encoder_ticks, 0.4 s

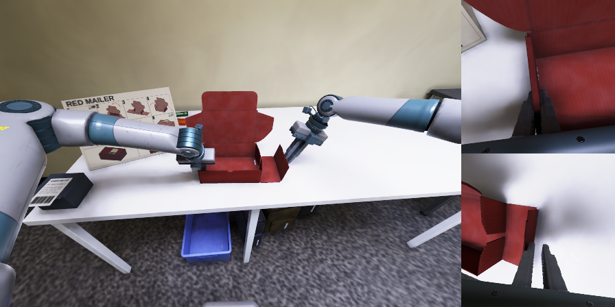R joints 101 47 -111 89 116 -64 34, 658 -255 58, 0 37 -93, -1 -93 -37, 14. L joints 95 30 -108 115 58 -73 92, 646 108 26, 47 0 -88, -1 -100 -1, 9. Torso joints 541. Base. Head -1 41. Camera 140 -2 545, 75 -2 -66, -2 -100 0
3194,2588,783,3062,3369,1323,2431,14,3131,2389,817,3351,2713,1215,3093,9,541,0,0,2048,2034,2511

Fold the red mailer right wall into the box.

3143,2596,809,3051,3395,1361,2392,15,3131,2387,817,3349,2713,1215,3093,0,541,0,0,2048,2034,2511
